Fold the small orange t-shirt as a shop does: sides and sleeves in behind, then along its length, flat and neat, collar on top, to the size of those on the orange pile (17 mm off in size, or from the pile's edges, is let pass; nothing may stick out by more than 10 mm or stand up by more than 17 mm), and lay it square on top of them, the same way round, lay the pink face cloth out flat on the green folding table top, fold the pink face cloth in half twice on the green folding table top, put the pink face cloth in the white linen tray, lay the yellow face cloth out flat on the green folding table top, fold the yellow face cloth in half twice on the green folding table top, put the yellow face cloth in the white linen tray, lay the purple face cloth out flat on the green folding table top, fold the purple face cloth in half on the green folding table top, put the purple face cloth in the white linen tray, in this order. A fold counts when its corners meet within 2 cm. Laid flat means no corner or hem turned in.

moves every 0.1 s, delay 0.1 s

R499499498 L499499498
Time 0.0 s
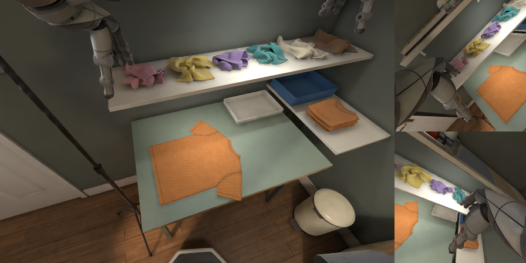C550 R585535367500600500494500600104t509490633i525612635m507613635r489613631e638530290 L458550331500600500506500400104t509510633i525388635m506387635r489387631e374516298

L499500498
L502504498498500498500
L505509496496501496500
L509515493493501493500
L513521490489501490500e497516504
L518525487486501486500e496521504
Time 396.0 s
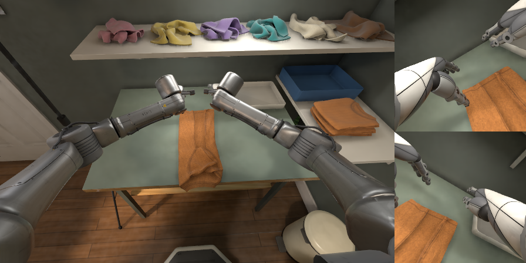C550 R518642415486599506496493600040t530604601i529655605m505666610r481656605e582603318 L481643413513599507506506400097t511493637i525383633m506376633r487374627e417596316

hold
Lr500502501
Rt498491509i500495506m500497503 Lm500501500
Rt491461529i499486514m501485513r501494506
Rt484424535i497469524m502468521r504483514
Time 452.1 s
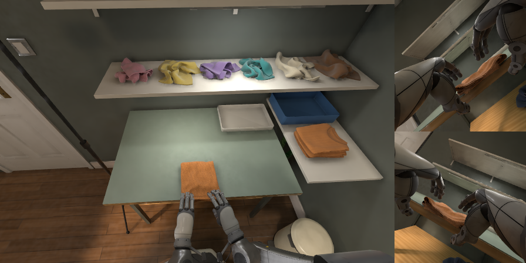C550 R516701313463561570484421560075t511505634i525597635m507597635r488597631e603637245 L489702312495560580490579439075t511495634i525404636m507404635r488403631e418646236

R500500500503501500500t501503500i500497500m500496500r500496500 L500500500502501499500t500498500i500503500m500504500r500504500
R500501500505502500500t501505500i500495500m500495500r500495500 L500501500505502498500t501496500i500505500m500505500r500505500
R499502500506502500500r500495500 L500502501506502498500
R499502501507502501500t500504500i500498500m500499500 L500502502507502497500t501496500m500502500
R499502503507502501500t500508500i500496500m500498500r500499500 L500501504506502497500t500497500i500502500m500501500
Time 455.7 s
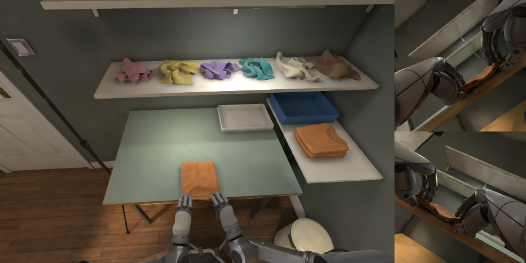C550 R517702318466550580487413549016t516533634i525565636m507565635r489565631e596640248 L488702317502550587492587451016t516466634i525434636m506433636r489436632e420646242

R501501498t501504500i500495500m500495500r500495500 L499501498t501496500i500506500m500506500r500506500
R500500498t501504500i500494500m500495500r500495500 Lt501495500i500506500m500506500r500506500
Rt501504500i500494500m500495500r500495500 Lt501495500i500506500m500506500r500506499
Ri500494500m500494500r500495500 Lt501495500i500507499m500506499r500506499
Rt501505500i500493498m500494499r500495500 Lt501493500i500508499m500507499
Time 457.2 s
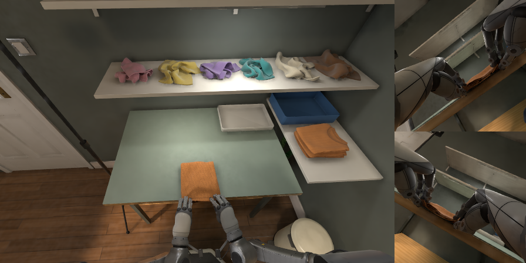C550 R518702317466550580487413548002t516536635i526553635m506556637r489552632e596640247 L488703315502550587492587451001t517461636i526444636m506442637r489448631e420646241

R500499492t502518494 L500499493t502481494
R500499493t502519494 L500499493t502481494
R500499494t502519494 L500499493t502481494
R500499494t502519494 L499499494t502481494
R499499495t502519494 L499499495t502481494
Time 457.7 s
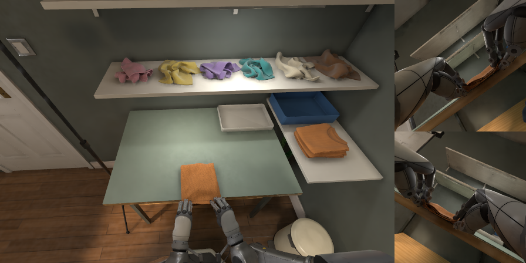C550 R518702314466550580487413549002t516536635i526553635m506556637r489552632e597640245 L488702312502550587492587451001t517461636i526444636m506442637r489448631e420646239

R499499497t502519494 L500499497t502481494
Rt502519494 Lt502481494
Rt502519494 Lt502481494
Rt502519494 Lt502481494
R500499498t502519494 L500499498t502481494
R500499495t502519494 L500499495t502481494
R500500493t502519494 L500500494t502481494
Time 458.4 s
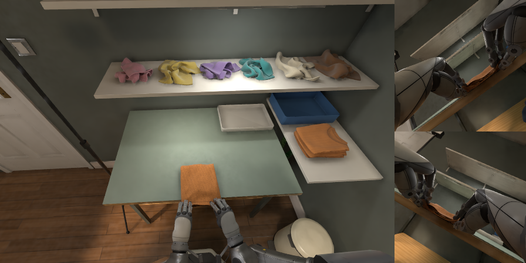C550 R518702313466550580487413549002t516536635i526553635m506556637r489552632e597640244 L488702311502550587492587451001t517461636i526444636m506442637r489448631e419646238

R500500493t502519494 L500500494t502481494
R500499493t502519494 L500500494t502481494
R500499493t502519494 L500500494t502481494
R500500494t502519494 L500500495t502481494
R500500497t502519494 Lt502481494
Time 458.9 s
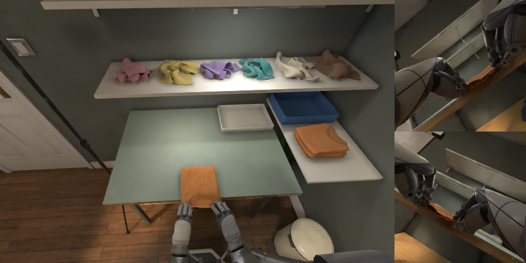C550 R518702309466550580487413549002t516536635i526553635m506556637r489552632e598640243 L488702308502550587492587451001t517461636i526444636m506442637r489448631e419646237

Rt502519494 Lt502481494
Rt502519494 Lt502481494
Rt502519494 Lt502481494
Rt502519494 Lt502481494
Rt502519494 Lt502481494
Rt501514496i498496499m500497498r500504501 Lt501486496i498506498m500504498r500496502
R499500500t498493501i502518504m501518502r499523504 L500500500t498508500i501484503m501484501r500480504
R499501501t495470500i500542502m501535501r500541502 L500501501t494533500i501463502m500467501r500460503
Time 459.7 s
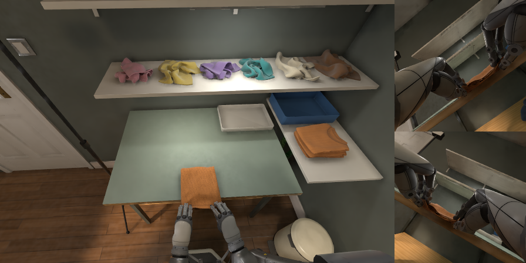C550 R518703309466550580487413549003t516536635i526554636m506557637r489555633e598640242 L488703308502550587492587451002t517461636i526443637m507441638r489446632e419646237

R499502502t494461499i500546500m500543499r500540499 L500502502t493542498i501458500m500458498r500460499
R499503502i499529497m499530497 L500503502i498473497
R499502502i499518496m499515497r500513497 L501503502i498485497m500485497r500487497
R499502501i499510497r500508498 L501502502r500491498
R500503501t500499499i499504498 L501502502t500501500
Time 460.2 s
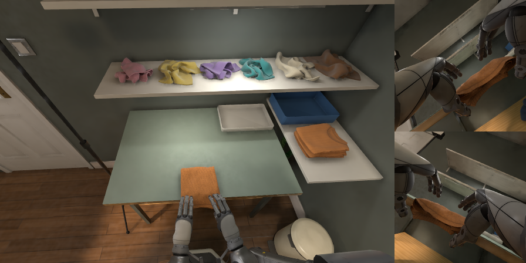C550 R517704310466550580487413548087t510499634i526600637m506603636r488600633e596641244 L489704309502549587492587451086t510502634i525400636m507397636r488401633e421647238

R500503502m500501500 L501502502
R500502502 L501503502
R500501502 L500503502
R500501502 L500502502
R500502503 L500501502
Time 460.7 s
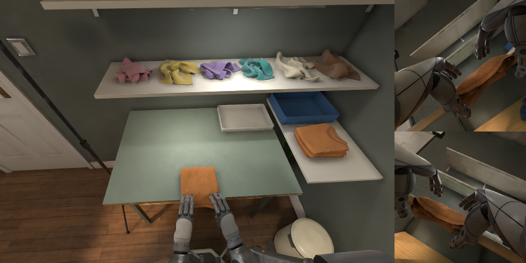C550 R518706312466550580487413549090t510498633i525604635m506605635r488605631e595641245 L489706311502549587492587451090t510503634i525396636m507396635r488395631e423647239

R501502503 L499501503
R501501503 L499501503
R500500503 L499501503
R500500502 L500500502
R501500501 L500500501
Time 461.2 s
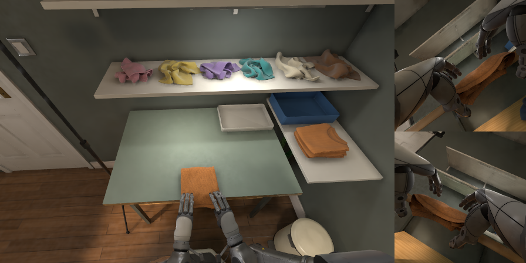C550 R518706314466550580487413548090t510498633i525604635m506605635r488605631e594641246 L489707313502550587492587451090t510503634i525396636m507396635r488395631e424647240

hold
L500499500
hold
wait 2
R499499503 L499500502
R499499506 L499500505
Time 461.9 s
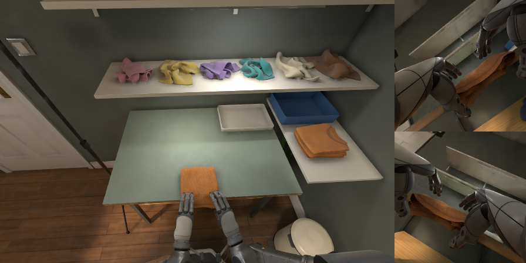C550 R518707314466550580487413549090t510498633i525604635m506605635r488605631e594641246 L489707313502550587492587451090t510503634i525396636m507396635r488395631e424647240

R498499509 L499500508
R498498511 L499499510
R499497512 L500498511
R499496511 L500497510
R499496507 L500497507
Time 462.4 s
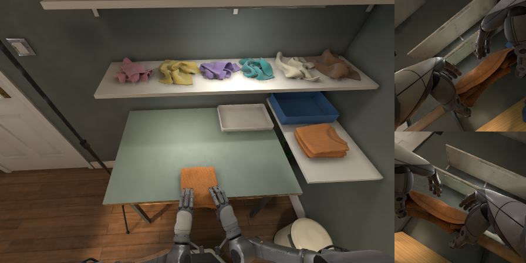C550 R518706320466550580488413549090t510498633i525604635m506605635r488605631e593641249 L489707319502550587492587451090t510503634i525396636m507396635r488395631e425647243

R499497504 L499497505
R500498502
hold
L500499499
hold
Rt500503500i500498500m500498500r500498500 Lt500499500m500502500r500502500
R500498498t501506500i500494500m500495500r500495500 L499497498t501496500i500503500m500505500r500506500
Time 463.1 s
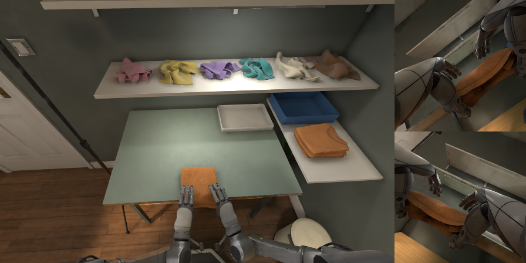C550 R518705322466550580487413549090t510498633i525604635m506605635r488605631e594641251 L489706321502550587492587451090t510503634i525396636m507396635r488395631e424647245

R500496498t501509500i500491500m500492500r500491500 L499495498t501493500i500507500m500508500r500509500
R500494497t502510500i500490500m500490500r500490500 L499493497t502490500i500509500m500510500r500510500
R501493497t502511500i500490500m500489500r500489500 L498492496t502490500i500509500m500510500r500510500
R502492496t502511500i500490500m500489500r500490500 L498492496t502489500i500509500m500511500r500510500
R501492495t502511501i500489500m500489500r500490500 L499492495t502490500i500509499m500511500r500511500
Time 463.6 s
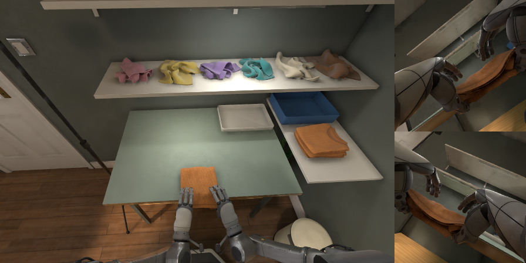C550 R518703322466550580487414549062t512512634i525590635m506591635r488591631e596640250 L488703320502550587492586450066t512490634i525407636m507409635r489409631e422646244

R501493495t501509501i500490500m500490500r500490500 L499492494t502490500i500510499m500511500r500510500
R501492495t500502500i500495500m500495500r500495500 L498492494t501491500i500506500m500505500r500505500
R501492496t500502500i500497500m500496500r500496500 L498492496t500498500i500505500m500503500r500503500
R501491497t500502500m500499500r500496500 L499492497t500497500i500504500
R501491499t500507499i500496500m500498500r500494500 L499491499t500499500i500502500m500502500r500504500
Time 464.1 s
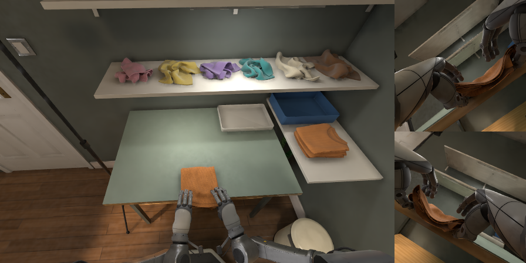C550 R519699320466550580487414549043t514521634i525579635m506580635r488580631e599639248 L488699318502550587492587450043t514479634i525418635m507420635r489420631e418646242

R501492500t500502500i500499500r501500500 L498491500t500493499i500503499m500503499r500505500
R500493500i500501500r500502500 L499493500t500499500i500501500m500501500r500499500
R500495500 L499495500t500497500i500502500m500501500r500501500
R500497500i500501500 Lt500502500i500500501m500499500r500498500
Lt500501500m500499500r500499500
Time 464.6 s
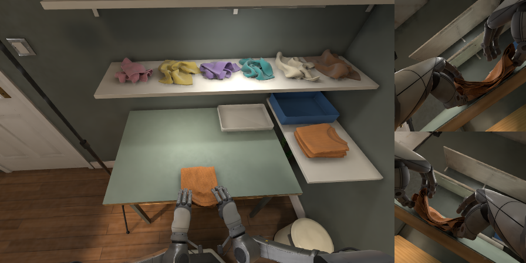C550 R519695320466550580487414549038t514524634i525578635m506578635r489578631e602637248 L487695318502550587492587451037t514476634i525422635m507423635r489423631e415645241

hold
hold
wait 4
L500502498t500502500i500498500m500498500r500498500
L500505497t499505500i500495500m500495500r500495500
L501507496t499508500i500492500m500492500r500492500
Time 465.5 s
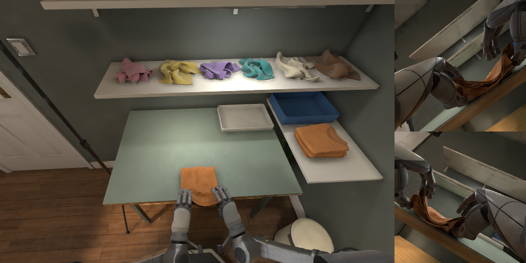C550 R519695320466550580487413549038t514524634i525578635m506578635r488578631e602637248 L487696318502550587492587451040t514478634i525421636m507421635r489420631e415645241

L502508495t498510500i500490500m500490500r500490500
L502508492t498511500i500489500m500489500r500489500
L502507491t498511500i500489500m500489500r500489500
L502506490t498511500i500489500m500489500r500489500
L502505490t498511500i500490500m500489500r500489500
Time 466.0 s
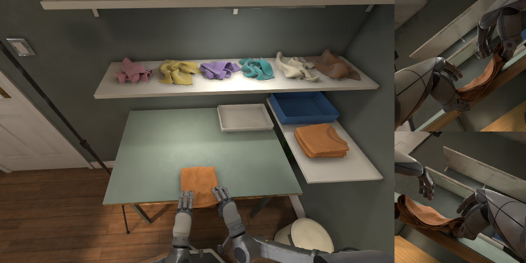C550 R519695320466550580487413549038t514524634i525578635m506578635r488578631e602637248 L488700315502549587492587451069t512492634i525406636m507406635r488406631e419646240

L501505490t498510500i500490500m500490500r500489500
L501505490t499509500i500491500m500491500r500491500
L501506490
L500507492
L500507494
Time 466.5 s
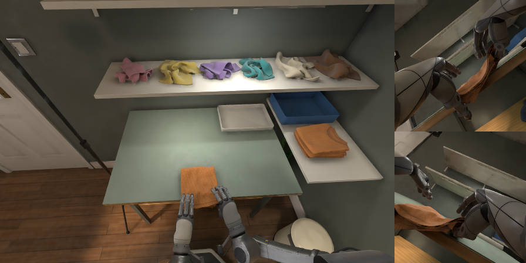C550 R519695320466550580487413549038t514524634i525578635m506578635r488578631e602637248 L489704309502549587492587451101t509508634i525390636m507391635r488390632e421647238

L500507495
L500506497
L499504498
L499502498
hold
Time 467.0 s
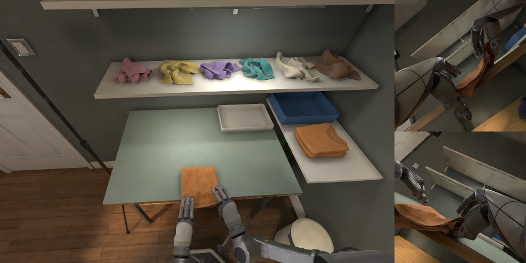C550 R519695320466550580487413549038t514524634i525578635m506578635r488578631e602637248 L489707308502549587492587451101t509508634i525390636m507390635r488390632e424647237

hold
hold
L500500504
L499500508
L499500512
L499501514
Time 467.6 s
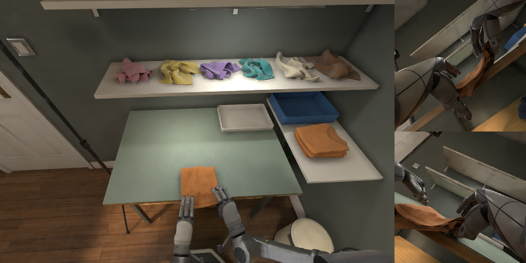C550 R519695320466550580487413549038t514524634i525578635m506578635r488578631e602637248 L489708309502550587492587451101t509508634i525390636m507390635r488390632e424647238

L499500515
L499499516
L499499516
L499499514
L499498511
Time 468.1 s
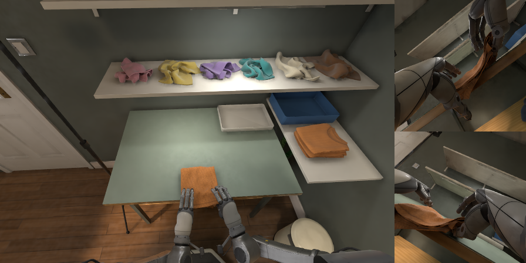C550 R519695320466550580487413549038t514524634i525578635m506578635r488578631e602637248 L489708318502550587492587451101t509508634i525390636m507390635r488390632e426647243

L499498507
hold
L499499500
hold
hold
L499498498t501497500i500502500m500503500r500503500
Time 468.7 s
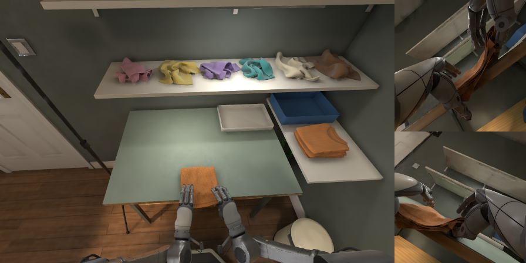C550 R519695320466550580487413549038t514524634i525578635m506578635r488578631e602637248 L489707322502550587492587451101t509508634i525390636m507390635r488390632e426647245

L499496497t501493500i500506500m500507500r500506500
L498495496t501491500i500508500m500510500r500509500
L498494496t502490500i500509500m500510500r500510500
L498493496t502490500i500510500m500510500r500510500
L498493495t502490500i500510500m500510500r500510500
